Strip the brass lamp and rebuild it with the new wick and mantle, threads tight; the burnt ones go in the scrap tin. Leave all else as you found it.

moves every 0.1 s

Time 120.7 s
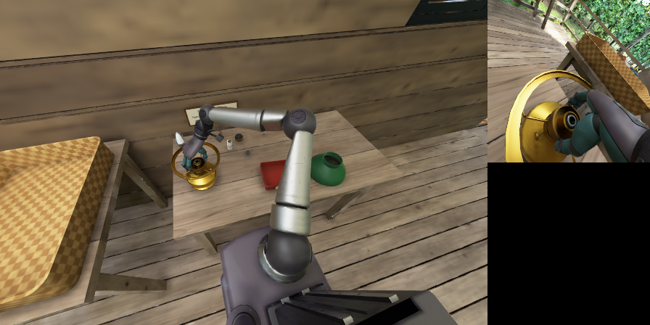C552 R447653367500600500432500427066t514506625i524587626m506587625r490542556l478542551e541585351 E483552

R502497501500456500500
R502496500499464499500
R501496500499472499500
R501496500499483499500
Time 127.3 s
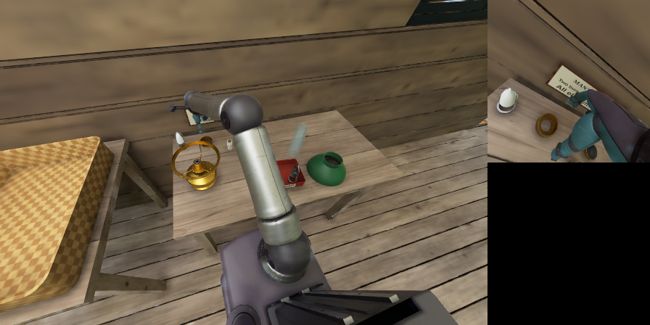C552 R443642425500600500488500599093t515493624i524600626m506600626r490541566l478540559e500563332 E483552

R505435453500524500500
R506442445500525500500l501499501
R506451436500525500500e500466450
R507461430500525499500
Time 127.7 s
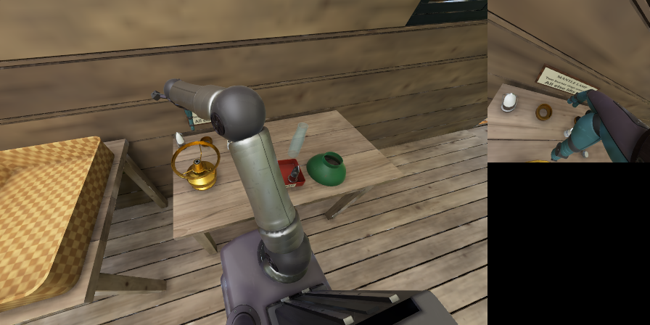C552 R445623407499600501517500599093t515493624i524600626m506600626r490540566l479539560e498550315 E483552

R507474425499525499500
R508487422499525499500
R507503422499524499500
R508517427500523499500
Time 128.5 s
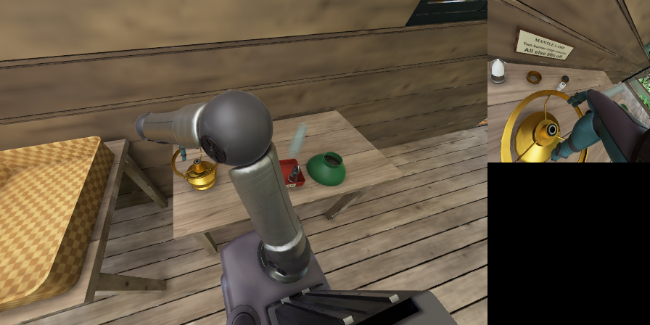C552 R448632368500600500557500582093t515493624i524600626m506600626r490540566l479539560e498541294 E483552

R502520496
hold
hold
hold
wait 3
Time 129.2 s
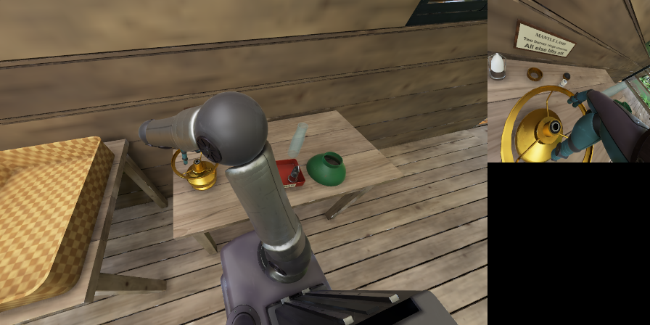C552 R448636367500600500557500582093t515493624i524600626m506600626r490540566l479539560e496542295 E483552

R501509499500501500500t500504500i500496500m500496500
R501519499500502500500
R501530499500503500500t500504500i500496500m500495500
R501536499500503500500t500504500i500497500m500496500
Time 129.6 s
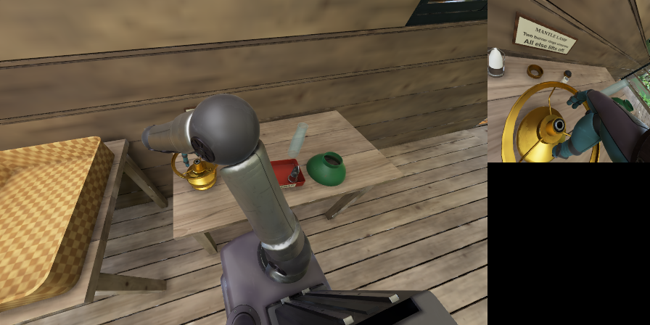C552 R448643367500600500559500581083t515498625i523595626m506595625r490540566l479539560e494543297 E483552

R501540499i500499500m500498500l500500499
R502540499i500499500m500499500l500501500
R502533500t500503500i500499500m500498500r500500499e486512512
R502524500t500499500i500501500m501500500r500499500
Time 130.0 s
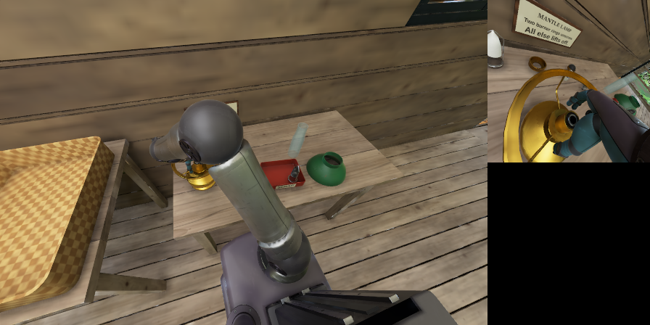C552 R448656367500600500560500580077t515501625i523594626m506593625r490540566l479539560e488547300 E483552

R501513500t500503500i500499500m500498500r500500499l500500499
R501506499t500499500i500499500m500501500r500500501l500499500
hold
Rm500501500
hold
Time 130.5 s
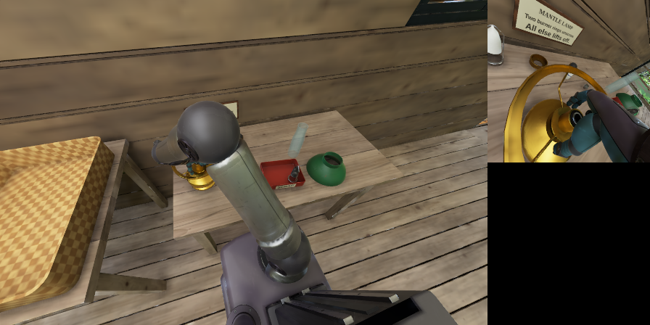C552 R448658367500600500560500580078t515500625i523593626m506594625r490540566l479539560e486549302 E483552

hold
Rr500500499
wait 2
Rt500510500i500489500m500488500
hold
Rt500509500i500490500m500489500
Rt500496500m500500499
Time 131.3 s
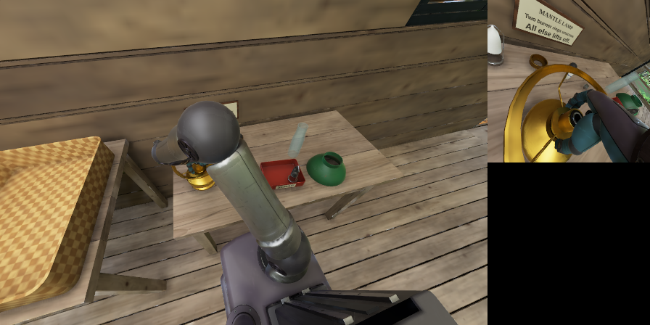C552 R448658367500600500560500580061t515508625i523583626m506584626r490540566l479539560e486549302 E483552

Rt500501500i500500499m500498500
Rt501510499i500498499m500496499r500500498l501501498
R501499499500499500500t501517499i500494500m500492499r500500497
R501498499t501516499i499492500m500491498r500500497l501500497
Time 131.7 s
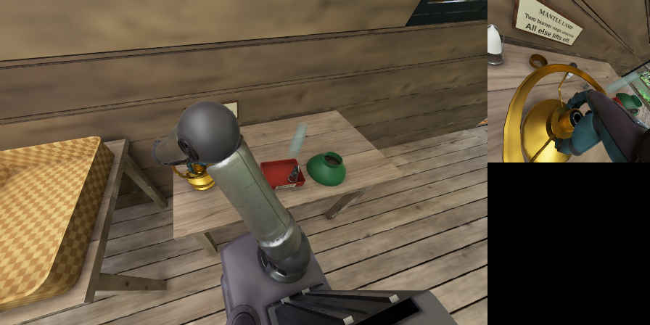C552 R448658367500600500559500580059t515509625i524583625m506583625r490540564l479539558e486549302 E483552

R501492500t500517498i499489499m500489498r500500497l500500497
R501484500m500489498r500500497
R501473500r500500497l500500498
R501465499r500500497l501501498
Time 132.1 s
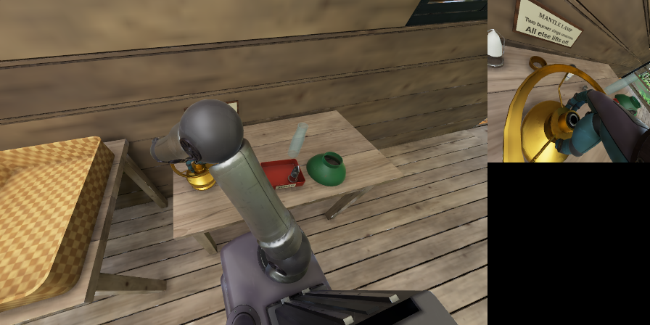C552 R448654367500600500559500581058t514508624i524581625m506581625r490540560l479539555e488547300 E483552

R502461500
R504463502r500501498l500501498
R515469510500501500500
R528477521500502500500
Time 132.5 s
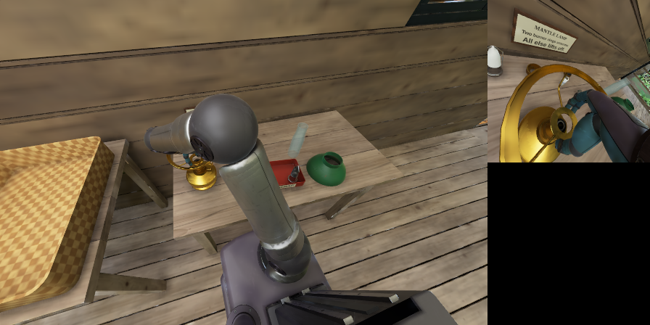C552 R449642368500600500559500581058t514508624i524581625m506581625r491541558l479541552e494543297 E483552

R544486534500504500500t502518499r499501499l500501499
R555493543500505500500
R563499549500507500500
R565504550500507500500m500491498r500501499l500500499
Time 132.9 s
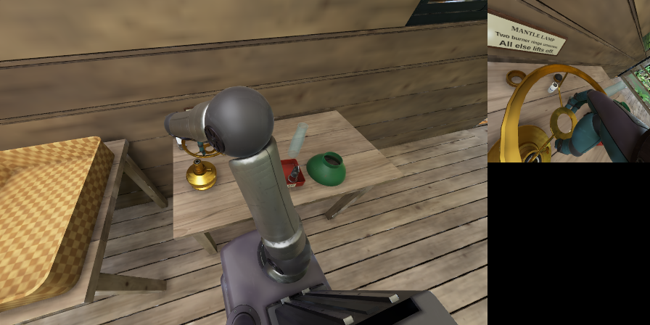C552 R465639381500600500563500577058t515508624i524581625m506581625r490542557l478542552e499542300 E483552

R566508551501508500500
R565511551501508500500
R565514551501508500500e509512532
R565516550500508500500e510515536
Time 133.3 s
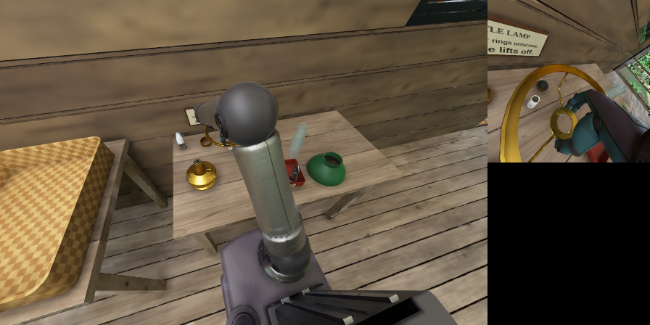C552 R487643399500600500570500571058t515508624i524581625m506581625r490542556l478541551e502545308 E483552

R565519549500508500500e510518539
R564522549501508500500e510522541
R563526548501508500500
R562530548501508500500
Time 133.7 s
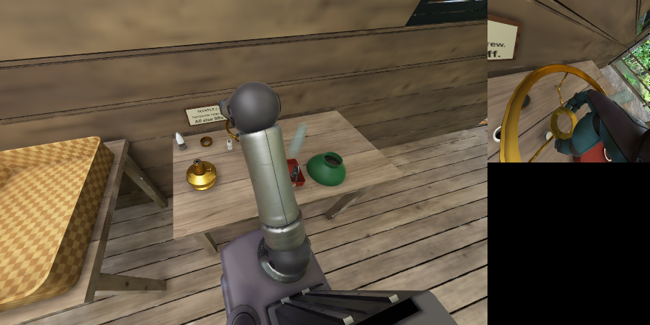C552 R508650415500600500577500564058t515508624i524581625m506581625r490542556l478541551e506552322 E483552

R559535546501508500500
R556540544501508500500
R550548539501507500500
R543553533501506500500
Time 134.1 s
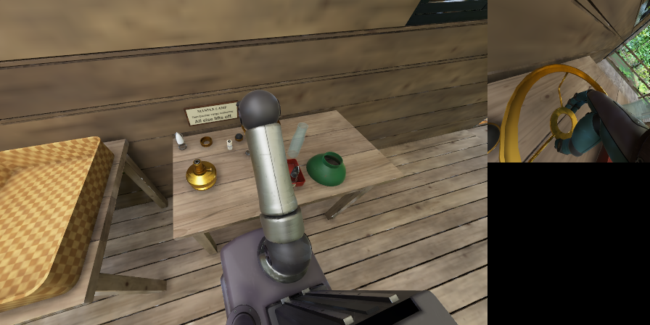C552 R527663430500600500582500557058t515508624i524581625m506581625r490542556l478541551e510564337 E483552

R530553522501505500500
R518546513
R507534505t500519498r500501499
R502522501
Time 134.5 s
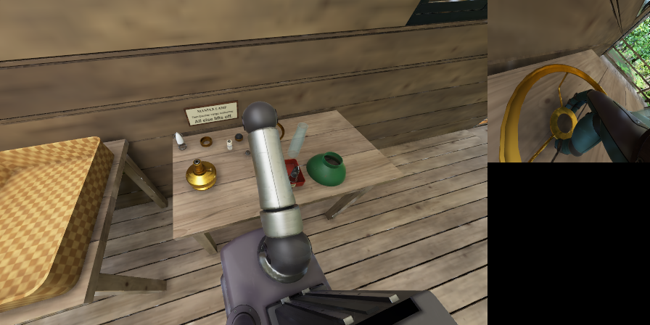C552 R535680436500600500585500553058t515508624i524581625m506581625r490542556l478541551e511577346 E483552

R501511499500500500500
hold
hold
R500500499
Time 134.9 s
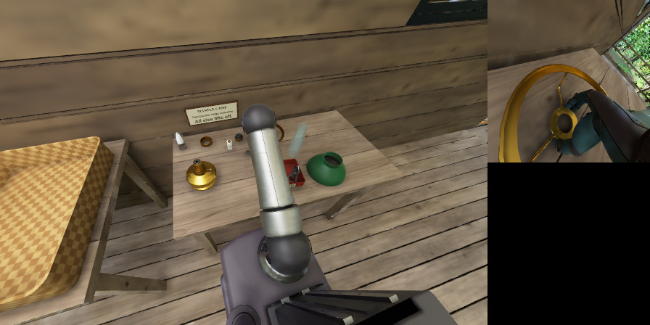C552 R535683436500600500585500553058t515508624i524581625m506581625r490543556l478541551e511579347 E483552

hold
hold
Rt500509500i499496500m500496500
R500500499500499500500t500499500i500499500m500499500
